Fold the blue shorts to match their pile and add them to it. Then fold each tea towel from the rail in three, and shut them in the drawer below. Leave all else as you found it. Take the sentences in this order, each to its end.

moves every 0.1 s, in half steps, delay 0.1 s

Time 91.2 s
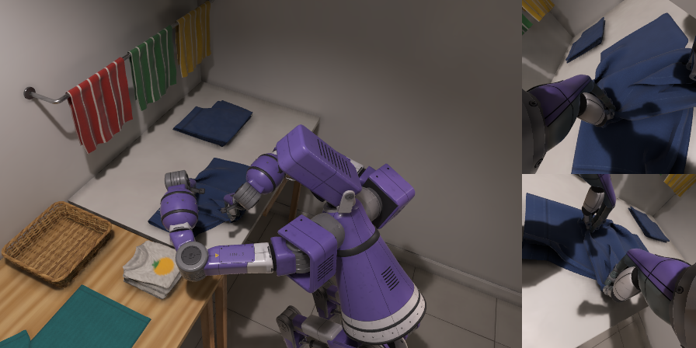C543 R488791499503600492460509591002t515540623i519557625m504557625r487558621e548733536 L449791516500600492493492401000t516457622i521442626m504443625r488442621e464754426

R500502500488504496500t500489501i502508501m500506501r500506500 L502500500488502502500t499513502i500494500m500494501r500494500
R500502498491504495500t500498500i501503500m500503500r500503500 L502500498490502500500t500503500i500498500m500498500r500498500
R500502498491502495500t500494500i500507500m500508500r500508500 L502500498490502500500t500505499i500492500m500493499r500492500
R500502498488502496500t500500499i500501500m500502500r500502500 L500500498488502500500t500500499i500498500m500499499r500499500
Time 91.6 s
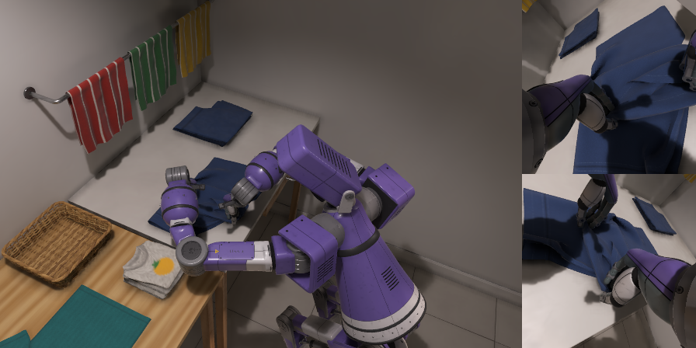C543 R489792499506599485462516591021t515528625i521564625m504563625r487564621e548734537 L449791515499599484492484402020t515472625i521437625m504436626r488436621e464753429

R497502493486504496500t500495500i500505500m500506500r500506500 L497500493486504502500t500505500i500494500m500494500r500494500
R496500489485504494500t500499500i500502500m500502500r500502500 L496502487486506502500t500503500i500497500m500497500r500497500e500488512
R494500487483504493500t500493500i500507500m500507500r500507500 L492500485486508502500t500508500i500492500m500492500r500492500e500488510
R494500485483504493500t500498500i500502500m500502500r500502500 L494498485486508502500t500503500i500498500m500498500r500498500e500490512
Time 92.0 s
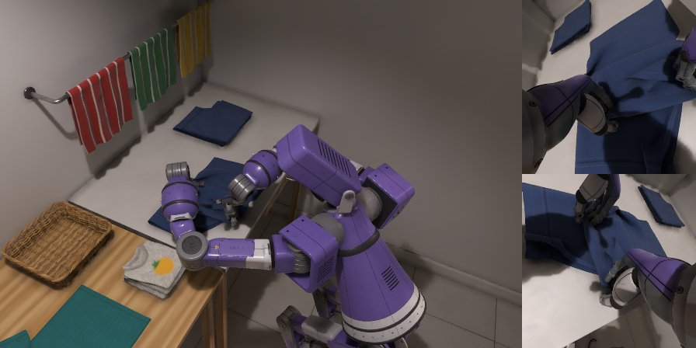C543 R488792497509596475465526590029t515525624i521569625m504569625r487570621e548736537 L449791513497597475490474404029t515475624i521431625m504431625r488430621e463751432

R494502485483504493500t500493500i500506500m500506500r500506500 L494500485484508501500t501506500i500494500m500494500r500494500e500490516
R494500485483504495500t500498500i500502500m500502500r500501500 L494498485486508502500t501503500i500498500m500498500r500498500
R494502485488504496500t500493500i500507500m500507500r500506500 L493498481490504502500t500507500i500493500m500493500r500493500
R492500485t500498500i500502500m500501500r500501500 L491498478t500502500i500498500m500498500r500498500
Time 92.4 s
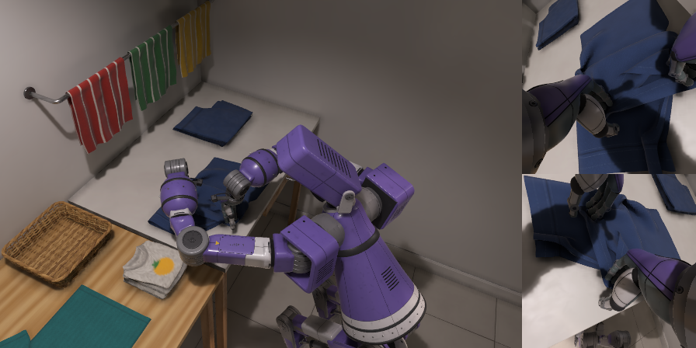C543 R487792493513591462470540586041t515519624i521575625m504575625r487575621e547740537 L447791509494593464484463408042t515482624i521425625m504425625r487424622e463749435

R491500480t500494500i500505500m500505500r500506500 L488500476t500505500i500495500m500495500r500495500
R491500480t500498500i500501500m500501500r500502500 L488502476t500502500i500498500m500498500r500498500
R493500481t500496500i500504500m500504500r500505500 L489500478t500504500i500497500m500497500r500496500
R493500483t500498500i500502500m500502500r500502500e491494482 L490500476i500498500
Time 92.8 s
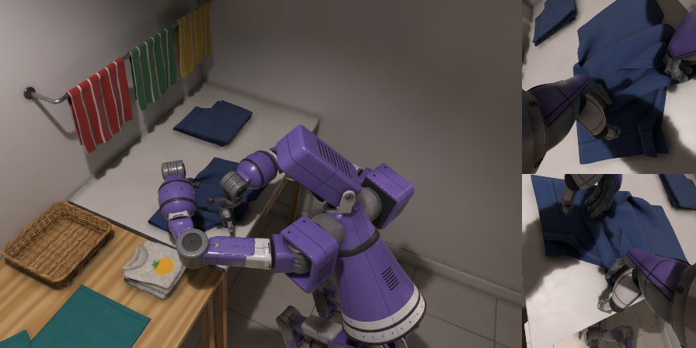C543 R485792489513591461470541586050t515514624i521579625m504579625r487580621e545740534 L445791505493593463484462409051t515486624i521420625m504420625r487420622e463749432

R491500482t500497500i500503500m500503500r500503500e493490483 L490500476i500498500m500498500
R491500482e494496485 L490500476t500502500i500498500m500498500r500498500
R491500482t500498500i500502500m500502500r500502500 L489500478i500498500m500498500
R491500480t501498500i500502500m500502500r500502500 L489500478t500502500i500498500m500498500r500498500
